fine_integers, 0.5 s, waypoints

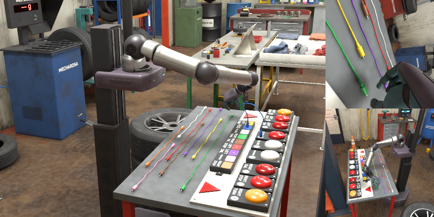R 435 384 51, 2 54 -84, -98 -15 -11, 12, tips 15 28 125, 16 66 126, 7 44 75, -10 40 66, -22 39 59. Base. Camera 877 -1640 764, -37 87 -33, 92 38 -2
43478,38437,5061,-20349,16968,4809,1206,1495,2803,12462,1556,6628,12561,651,4389,7462,-996,4018,6615,-2165,3930,5934,0,0,0

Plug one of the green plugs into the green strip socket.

43417,38184,1531,-17119,18941,8363,1227,1431,2779,12417,1551,6614,12560,648,4393,7476,-1032,4013,6569,-2143,3940,5933,-15,8,1
